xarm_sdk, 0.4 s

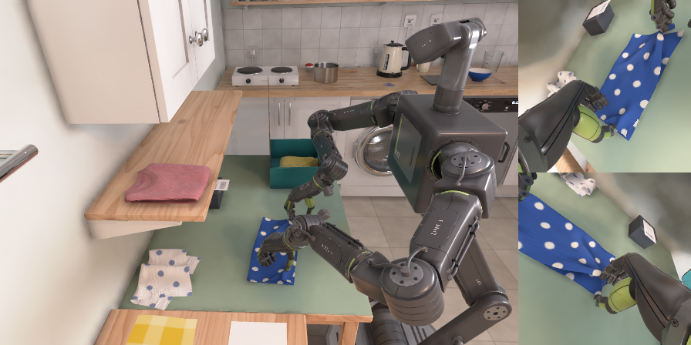R 382 -87 869, 1 1 -100, 99 -13 1, 31, tips 15 24 124, 21 70 126, 4 70 125, -13 70 121, -28 72 109. L 453 145 879, -1 1 -100, -77 64 1, 38, tips 15 -20 124, 21 -74 126, 4 -73 125, -12 -74 122, -27 -76 109. Base. Camera 463 883 1625, 5 -86 -51, -100 -4 -3
right.set_servo_cartesian([381.7, -87.1, 869.5, 179.7, -0.5, 82.6])
right.set_gripper_position(278)
right.move_thumb(15.1, 23.6, 124.4)
right.move_index(20.9, 70.2, 125.9)
right.move_middle(3.8, 69.7, 125.2)
right.move_ring(-12.6, 70.4, 121.3)
right.move_little(-28.0, 72.0, 109.4)
left.set_servo_cartesian([452.8, 145.3, 878.8, 179.3, -0.2, -129.6])
left.set_gripper_position(337)
left.move_thumb(15.2, -20.2, 124.3)
left.move_index(20.6, -73.5, 125.7)
left.move_middle(4.0, -73.0, 125.2)
left.move_ring(-12.3, -73.7, 121.8)
left.move_little(-27.5, -75.8, 109.1)
base.move(0.0, 0.0, 0.0)

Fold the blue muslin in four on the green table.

right.set_servo_cartesian([382.0, -89.7, 874.0, 179.7, -0.4, 83.1])
right.set_gripper_position(279)
right.move_thumb(15.0, 22.9, 124.1)
right.move_index(20.9, 70.5, 125.9)
right.move_middle(3.8, 69.5, 125.2)
right.move_ring(-12.5, 70.1, 121.2)
right.move_little(-28.0, 72.0, 109.3)
left.set_servo_cartesian([461.5, 145.9, 881.3, 179.4, -0.4, -146.8])
left.set_gripper_position(340)
left.move_thumb(15.0, -20.3, 124.3)
left.move_index(20.7, -74.1, 125.3)
left.move_middle(4.0, -73.4, 125.1)
left.move_ring(-12.2, -73.6, 121.7)
left.move_little(-27.2, -75.4, 109.3)
base.move(-0.1, -0.1, 0.0)
